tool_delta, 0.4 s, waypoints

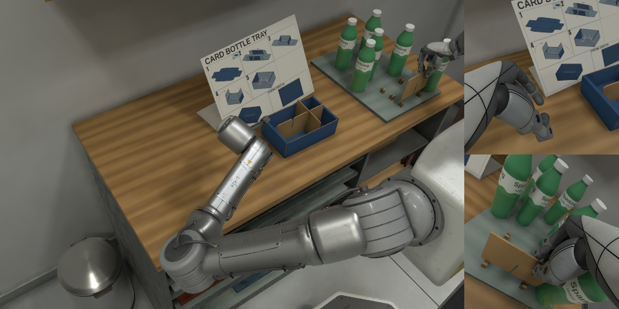R 695 982 1248, 0 100 0, -56 0 83, 0, tips 17 42 134, 27 56 136, 6 57 135, -11 45 61. L 45 974 906, 36 91 23, 53 0 -85, 6, tips 17 -35 122, 18 -66 123, 7 -47 80, -11 -43 71. Base. Camera 1115, 1 75 66, 100 -1 0

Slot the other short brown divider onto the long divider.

R527506423500500489500t501520492i496489495m500492496r500501499 L500500500500500500501t500500500i500500500m500500500r500500499 B500500500
